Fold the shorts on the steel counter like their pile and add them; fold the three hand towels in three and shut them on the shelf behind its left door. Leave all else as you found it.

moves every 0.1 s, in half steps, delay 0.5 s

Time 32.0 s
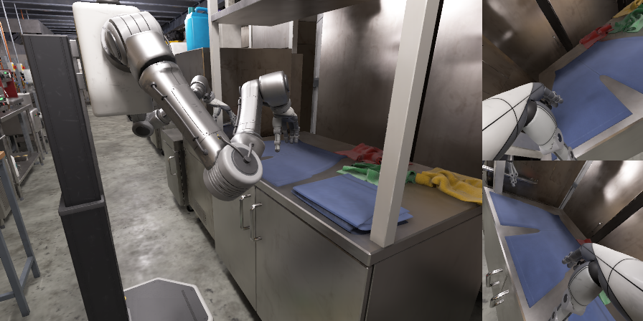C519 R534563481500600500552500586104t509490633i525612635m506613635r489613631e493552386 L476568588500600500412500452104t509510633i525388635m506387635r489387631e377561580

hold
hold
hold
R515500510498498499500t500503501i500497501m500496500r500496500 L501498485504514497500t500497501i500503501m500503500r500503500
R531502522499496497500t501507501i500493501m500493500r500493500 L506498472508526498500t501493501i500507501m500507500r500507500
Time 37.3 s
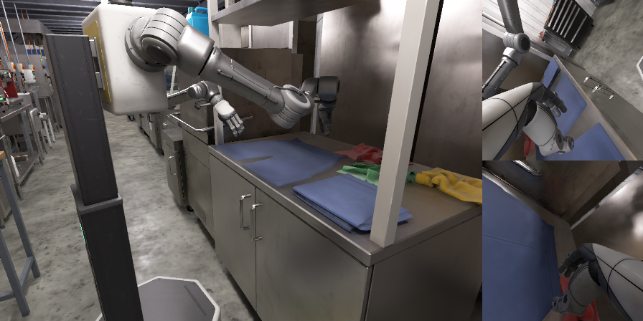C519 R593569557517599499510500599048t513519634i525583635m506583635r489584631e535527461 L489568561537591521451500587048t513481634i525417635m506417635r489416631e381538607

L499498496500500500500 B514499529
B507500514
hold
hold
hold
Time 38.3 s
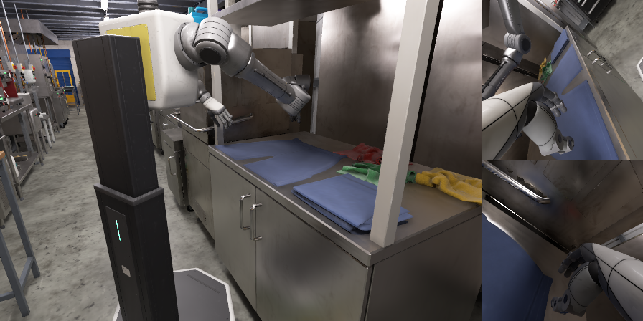C519 R574568623517598503480500598048t513519634i525583635m506583635r489584631e548527513 L473568595529591531427500569048t513481634i525417635m506417635r489416631e357538607

R498502497 L499502498
R499514498e497514507 L499516498e504516502
R499530498e497530507 L500532497e504534502
R499540498e497540507 L500540497e504542502
R499534498e497536507 L500534500e502536503
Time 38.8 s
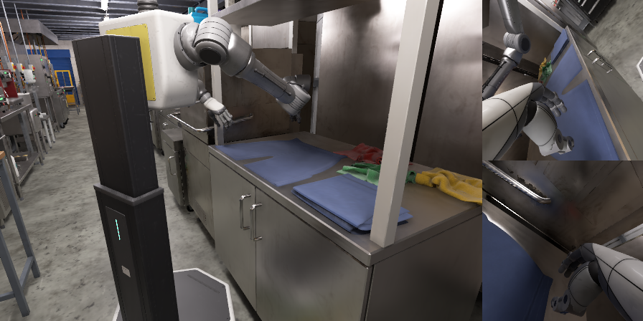C519 R574568623517598503480500598048t513519634i525583635m506583635r489584631e548527514 L474568596529591531427500569048t513481634i525417635m506417635r489416631e357538608

R499524498e499524506 L499524498e502526503
Re499506506
hold
hold
hold
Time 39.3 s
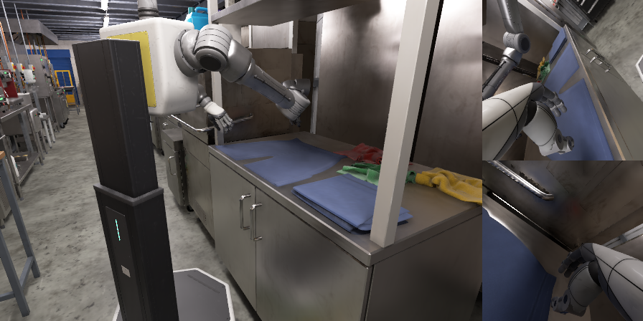C519 R574574623517598503480500598048t513519634i525583635m506583635r489584631e548533514 L474575595529591531427500569048t513481634i525417635m506417635r489416631e358544607

hold
R501510504503498498500 L495510511499500498500
R502520513505498494500 L492522523497500495500
R503526518505498494500 L488526528495500493500
R502526520507496493500 L488526528495500496500
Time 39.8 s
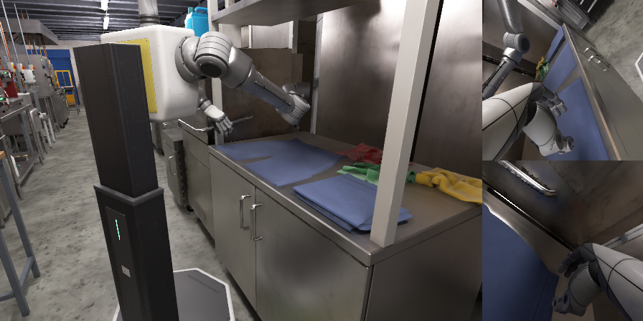C519 R574578623517598504480500598048t513519634i525583635m506583635r489584631e548536514 L474578595529591531427500569048t513481634i525417635m506417635r489416631e358548608

R501526519507496493500 L488526528495500496500
R504526517507498493500 L491526529497500495500
R504526517507498493500 L491526529497500495500
R502528516505498494500 L490526527497500495500
R501528512505498497500 L492530523
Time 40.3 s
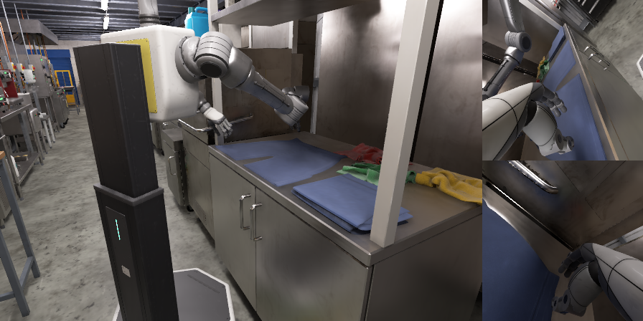C519 R575582626520598506478498598048t513519634i525583635m506583635r489584631e546537515 L472582600532590529428504569048t513481634i525417635m506417635r489416631e354547607

R501530509503498498500 L495532521499500498500
R503534505 L499534516
R502530503 L499532516
R500516500 L499520508
R500504497
